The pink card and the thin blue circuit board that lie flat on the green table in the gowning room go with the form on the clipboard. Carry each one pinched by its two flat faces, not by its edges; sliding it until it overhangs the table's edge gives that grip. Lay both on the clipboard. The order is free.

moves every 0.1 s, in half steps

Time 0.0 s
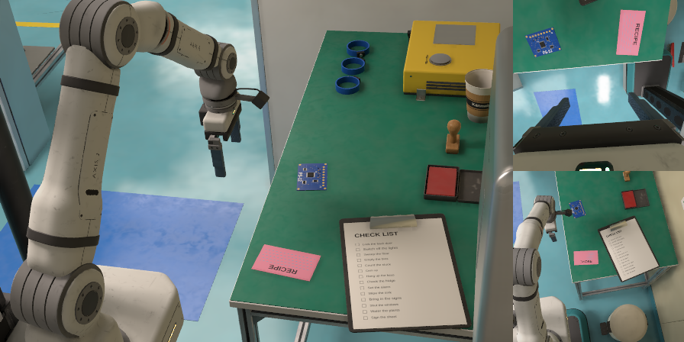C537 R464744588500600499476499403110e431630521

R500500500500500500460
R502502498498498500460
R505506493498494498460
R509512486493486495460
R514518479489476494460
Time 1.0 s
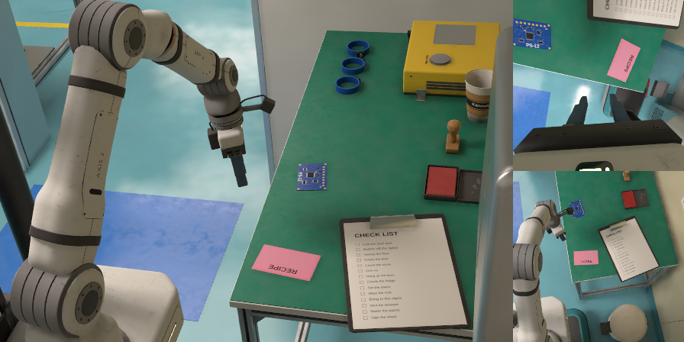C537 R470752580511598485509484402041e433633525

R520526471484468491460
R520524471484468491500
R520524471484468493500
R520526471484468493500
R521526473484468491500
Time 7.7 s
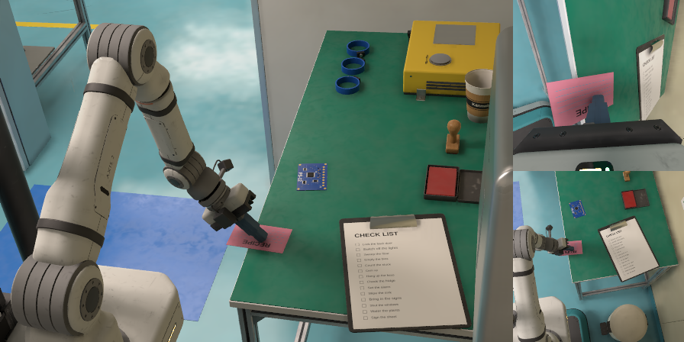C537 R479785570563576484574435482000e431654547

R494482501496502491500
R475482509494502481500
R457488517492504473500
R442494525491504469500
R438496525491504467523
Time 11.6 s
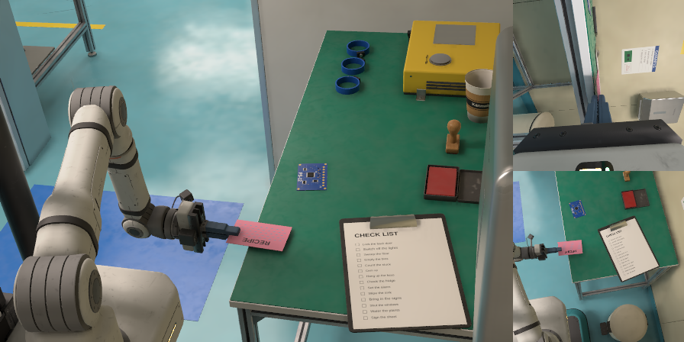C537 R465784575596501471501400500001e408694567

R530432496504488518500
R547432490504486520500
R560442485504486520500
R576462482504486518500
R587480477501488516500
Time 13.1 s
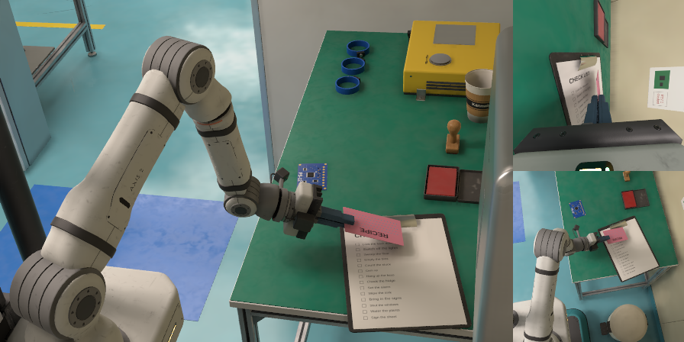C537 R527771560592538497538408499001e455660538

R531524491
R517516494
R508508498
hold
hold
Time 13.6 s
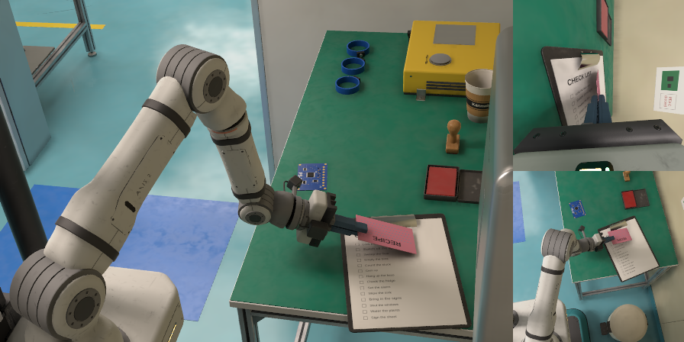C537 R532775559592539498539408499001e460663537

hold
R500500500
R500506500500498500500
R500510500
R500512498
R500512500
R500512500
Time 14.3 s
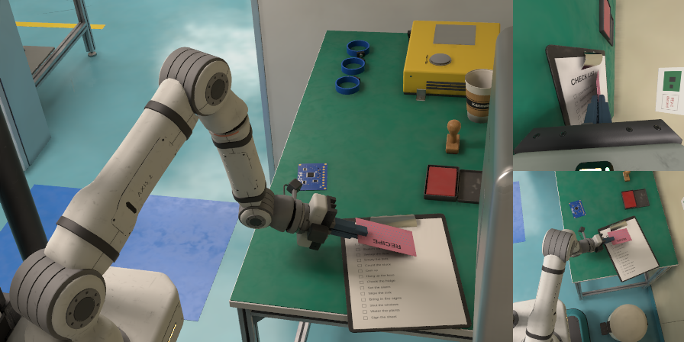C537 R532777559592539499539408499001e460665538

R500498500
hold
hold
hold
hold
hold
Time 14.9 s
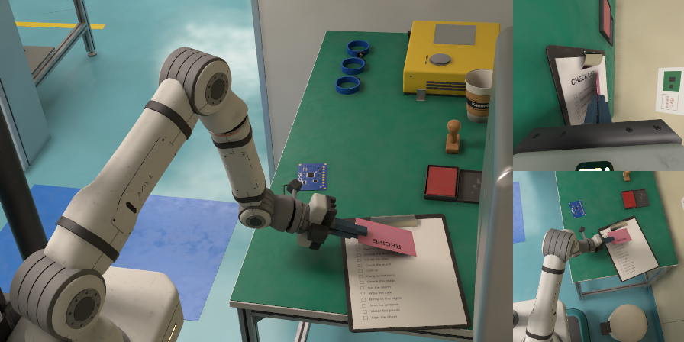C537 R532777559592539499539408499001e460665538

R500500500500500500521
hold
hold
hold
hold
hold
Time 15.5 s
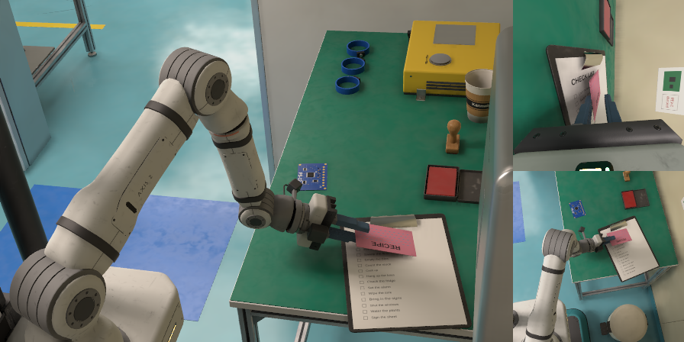C537 R532777559592539499539408499022e460665538

R498500500499500504500
R494506501501500514500
R492514500501500524500
R491518498501500533500
R490518500500500537500
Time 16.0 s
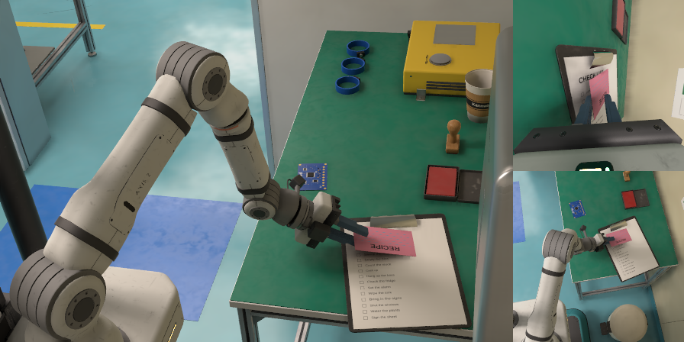C537 R530780559583556499556417499022e460661535

R488518501502500536500
R484514501502500530500
R480508500500500520500
R476504501500500510500
R478502503
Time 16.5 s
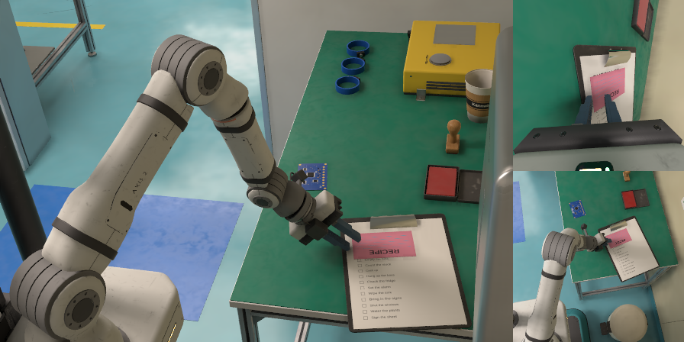C537 R525783559571571499571429499022e460656531

R486500501
hold
R498500498
hold
hold
R495486505
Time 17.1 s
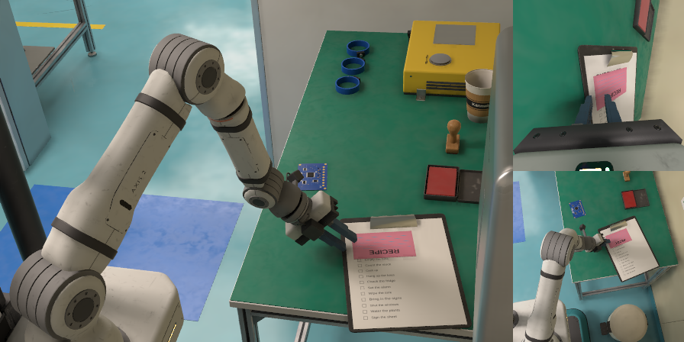C537 R523782559571571499571429499022e459655532

R490470512500500502478
R483454526
R478450541501502504500
R480464568499504504500
R482484588499504504500
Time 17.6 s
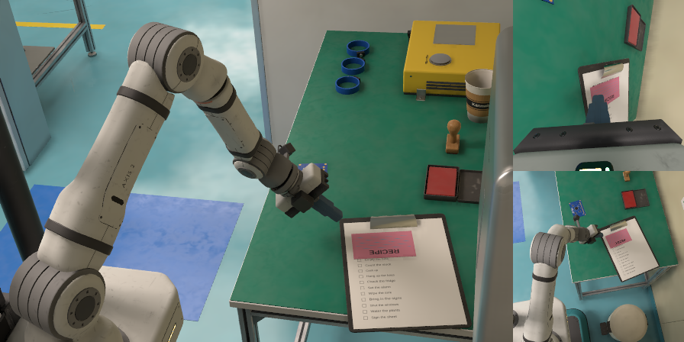C537 R519772571569573498573431497000e451649532

R485498601
R488498605501502504500
R487500603501502504500
R487502603501502504500
R487504601501502504500
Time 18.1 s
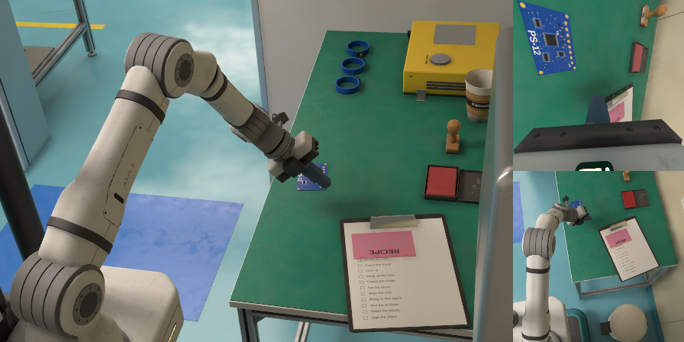C537 R515772595566575496575434496000e446659543

R486508597
R488518586500502502500
R489530574
R492538557502500502500
R491538545502500502500
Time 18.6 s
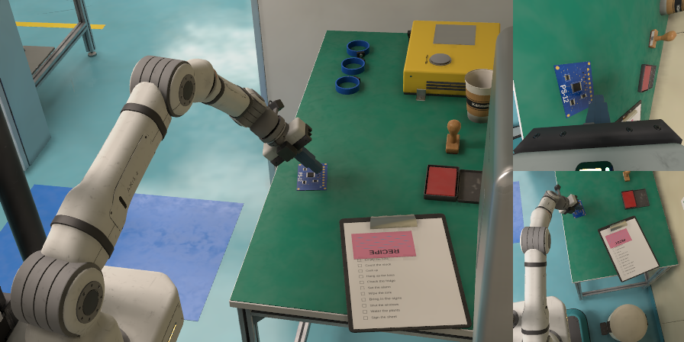C537 R512779617564576495576435494000e444675554

R495528532
R496518519
R498508509500500500500
hold
hold
hold
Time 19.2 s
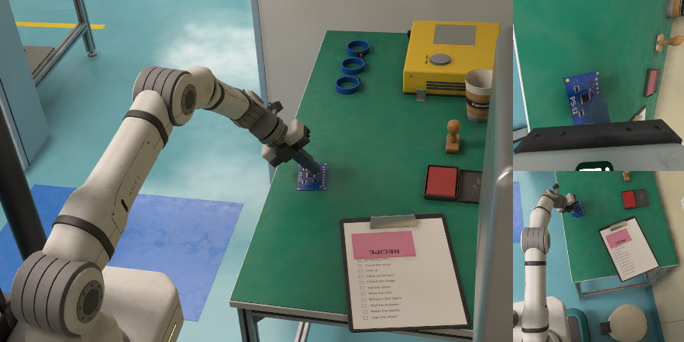C537 R511783622564577495576436494000e443682556

hold
R502502500
R503506497
R503510497
R502510500
R500510500
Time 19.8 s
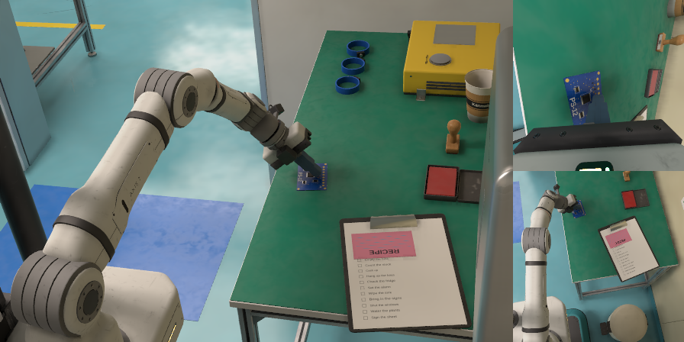C537 R511785621564577495576436494000e444684557

R500508500
R500510500
R500500500
R500498500
hold
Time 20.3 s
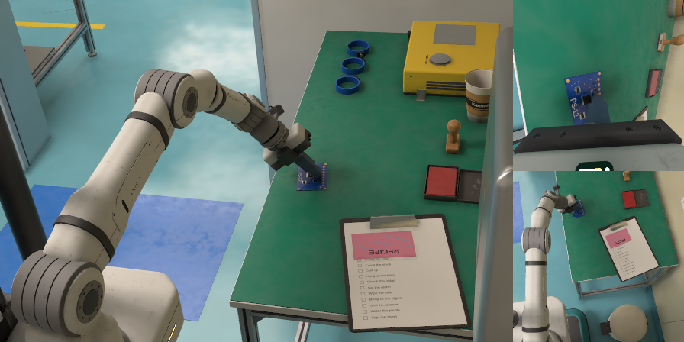C537 R511785622564577495576436494000e444684557

hold
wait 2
R489502496500502500500
R476504493500506500500
R459504490500510500500
R446504487500512500500
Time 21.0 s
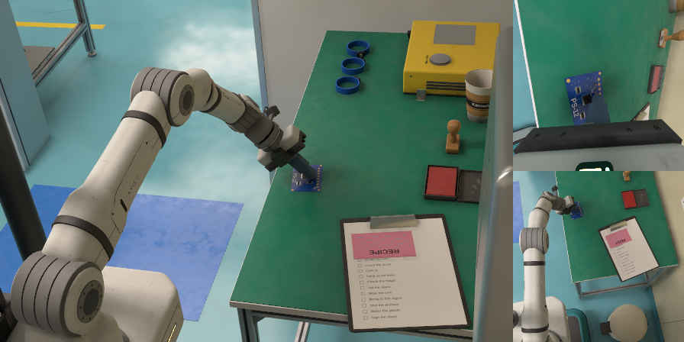C537 R507785620564576493576436491000e441683557

R439504482500512500500
R439504482500512502500
R448504485498512502500
R457504489498510500500
R469504490500508500500
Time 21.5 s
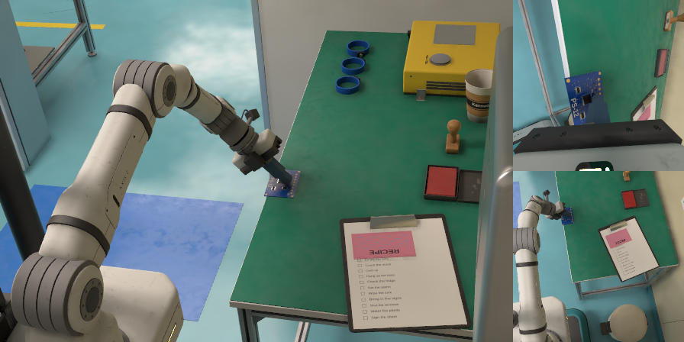C537 R493785617563576486574435483000e434679559

R480504494500506502500
R489504496
hold
hold
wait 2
R498502498
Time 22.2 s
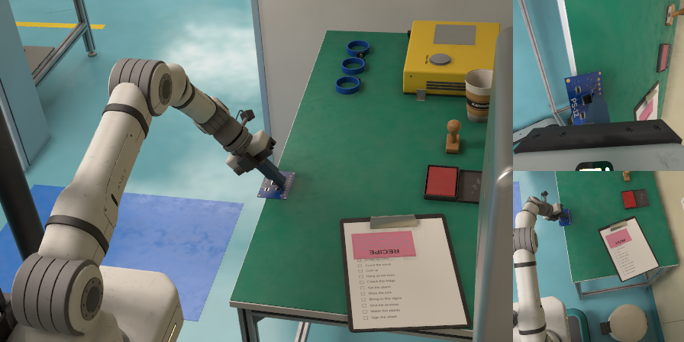C537 R490785616563577485574436481000e433678559

R496494499497500497500
R494484501496500489500
R485482505496500480500
R471488508494500473500
R461494510491500469500
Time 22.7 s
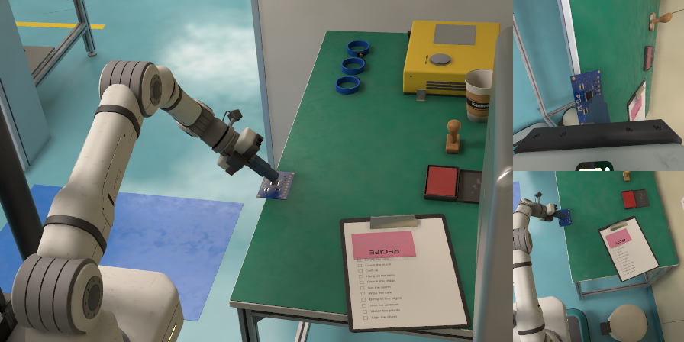C537 R485782617574565482563424484000e428680561

R455498512491500467500
R455500512491500465500
R459504511491500465523
R469516509491500467500
R479528507491500469500
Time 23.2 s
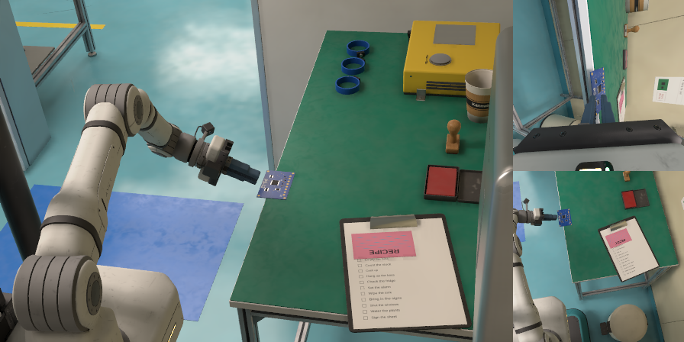C537 R476783620589541478539409491009e416694567

R486528503493500475500
R494520501497500484500
R498508500498500492500
hold
hold
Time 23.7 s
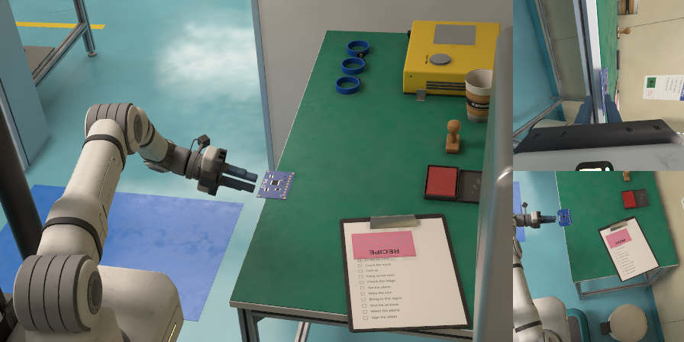C537 R474788620593528477527404494023e413706568

hold
R505500497499500494500
R511500496497500488500
R519500494496500480500
R523496493494500473500
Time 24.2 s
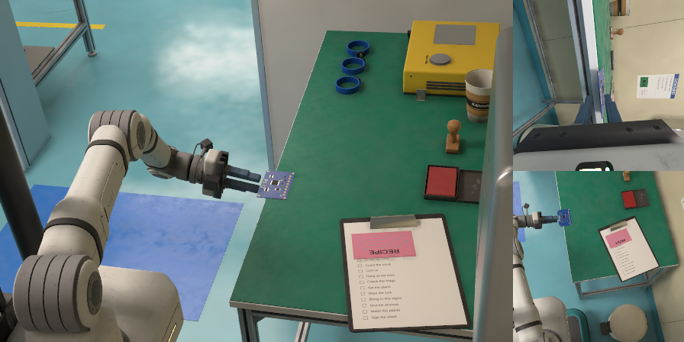C537 R476788619595519476519402495023e414710568

R523498493494500473500
R520498496495500477500
R514498497497500484500
R509498496498500490500
hold
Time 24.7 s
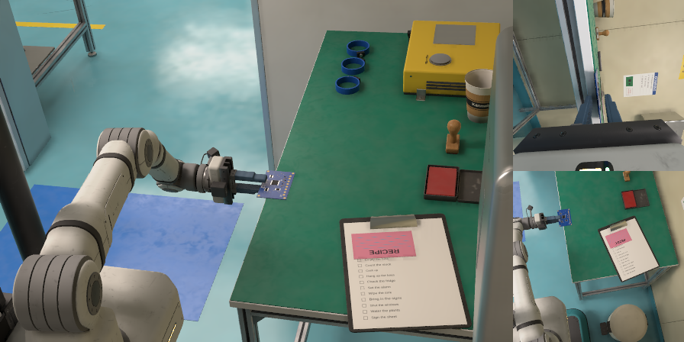C537 R480787618597501476501400499023e416720568

R502500500500500498500
hold
R500500500500500500477
hold
hold
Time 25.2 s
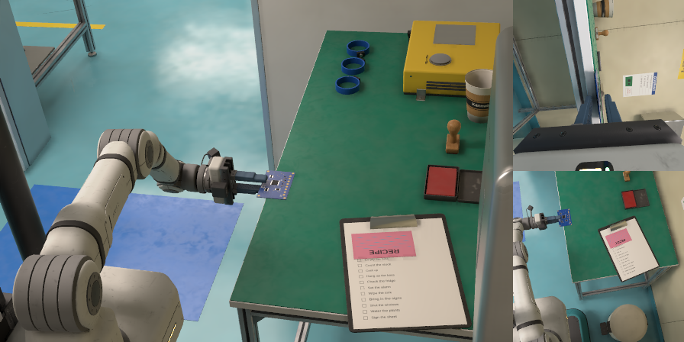C537 R481787618597500476500400499018e416721568

hold
hold
hold
hold
hold
R500486498500506502500
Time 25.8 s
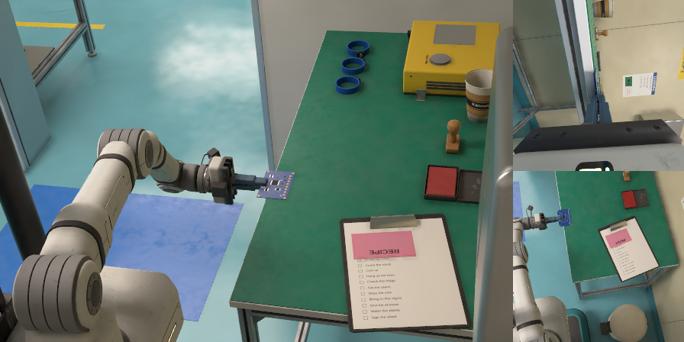C537 R481787618597500476500400500002e416721568

R499472494503512503500
R502462481507520505500
R505462464510528508500
R507462456512534510500
R504464452512536510500
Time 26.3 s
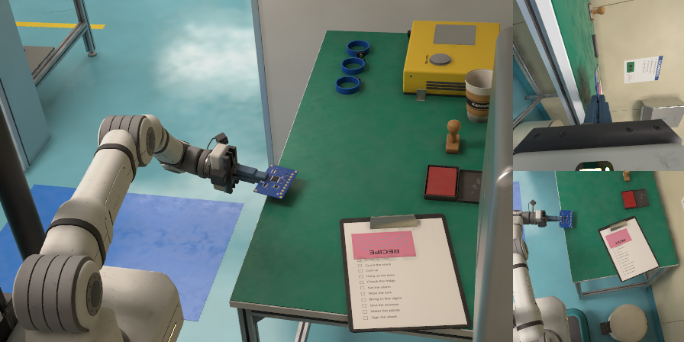C537 R481778612590508457505400492002e419712568

R506468452512538508500
R506468450512538508500
R513472446512536510500
R522476440512532510500
R538484430510530508500
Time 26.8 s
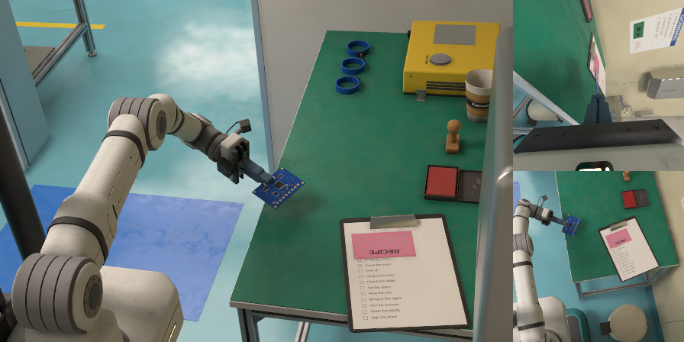C537 R485771598571521432509403479002e427701566

R551492424509528506500
R562498417509526506500
R568500414508524507500
R569502412508524507500
R570502414508524507500
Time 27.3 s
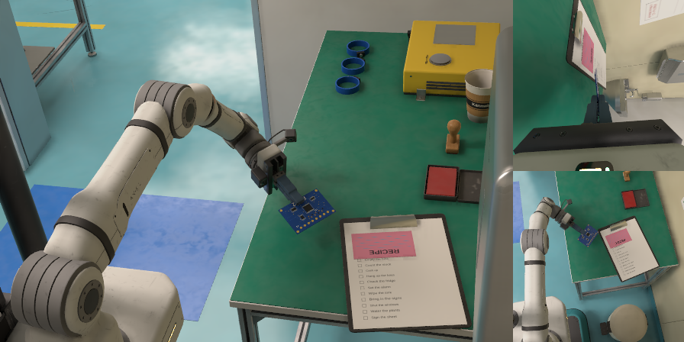C537 R499770578553530421509405470002e444690559

R570502414509524506500
R568500414509524506500
R568500414508524507500
R568500414508524507500
R570502414508524507500
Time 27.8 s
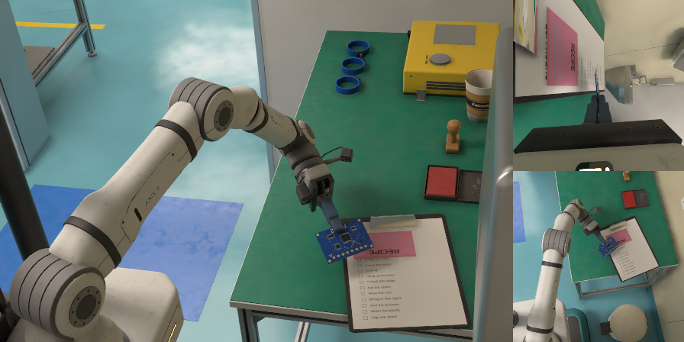C537 R518770555532539413506408461002e462685547

R568502414508524507500
R568502416508522507500
R568502416509522504500
R563506421509522504500
R556512427507520505500
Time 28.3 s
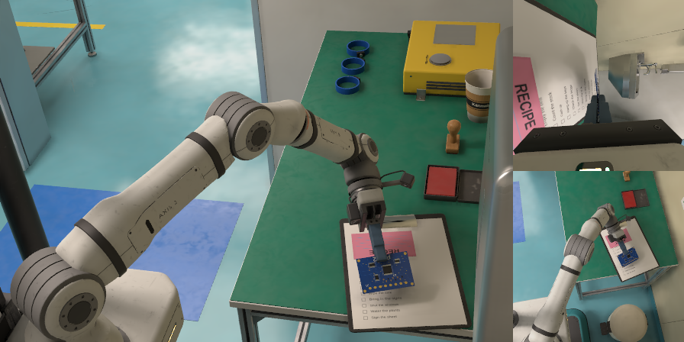C537 R538771530508548413502412452002e478687533

R546522439505514505500
R535530454503510503500
R524526468502506502500
R514518481500504500500
R507508492
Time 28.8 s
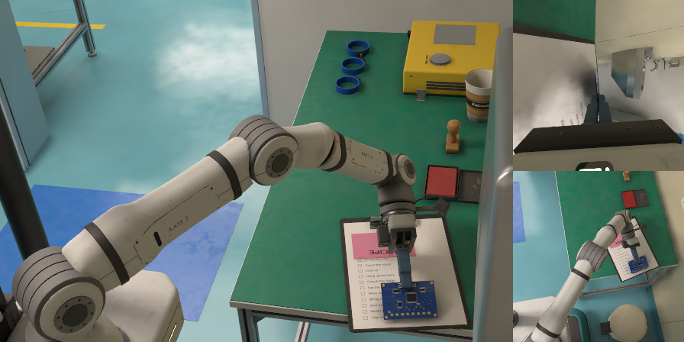C537 R546777519499550414500414450002e486694526

R502504498500500500500
hold
hold
hold
R498504500
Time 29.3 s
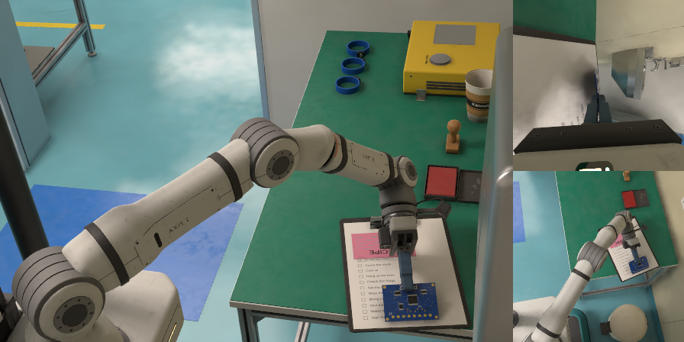C537 R547778519498550414499414450002e486695526

R498508500
R500512500
R500512500
R500498500
hold
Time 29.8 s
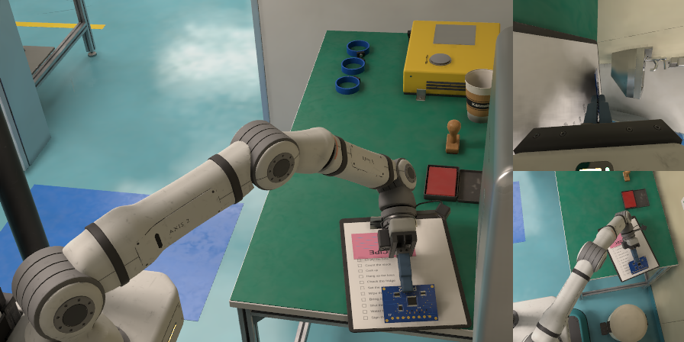C537 R547779519499549413499413451002e486696526

hold
hold
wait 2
R500500500500500500520
hold
hold
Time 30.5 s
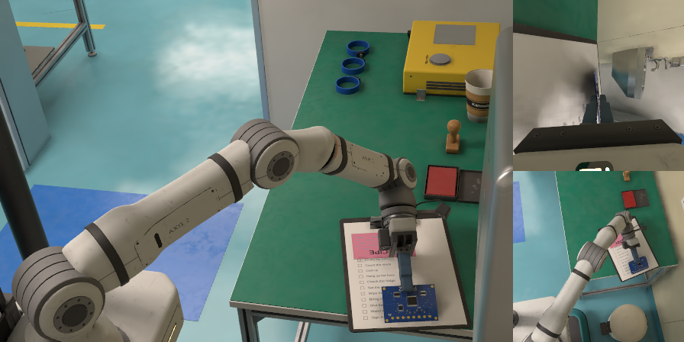C537 R547779519498550414499414450005e486695526

hold
hold
hold
R500500500506500499500
R501504504516500499500
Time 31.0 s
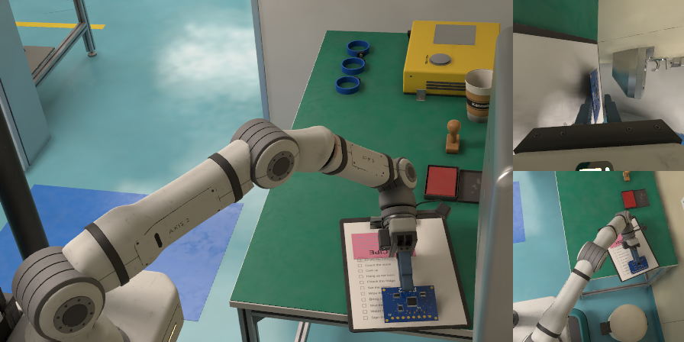C537 R547779519499552414499414448022e486695526

R499508506527500500500
R500512508533500499500
R501508514529500500500
R500504520518500500500
R501502524510500500500
